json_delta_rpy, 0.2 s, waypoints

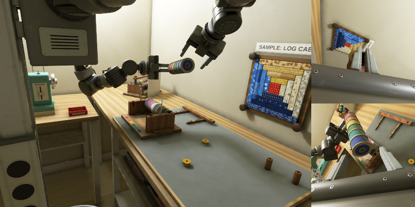R 465 -228 1149, 19 76 -62, 68 -56 -47, 76. L 538 -9 1085, 94 -35 0, 8 20 98, 9. Base. Camera -32 -771 1206, 51 80 -31, 85 -52 4

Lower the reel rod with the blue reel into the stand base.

{"right": {"position": {"x": -32.5, "y": 7.8, "z": -8.7}, "rotation": {"roll": -9.5, "pitch": 0.1, "yaw": 2.8}}, "left": {"position": {"x": -38.7, "y": 1.3, "z": -24.7}, "rotation": {"roll": 6.2, "pitch": -2.7, "yaw": -6.2}, "grip": 0.00}}
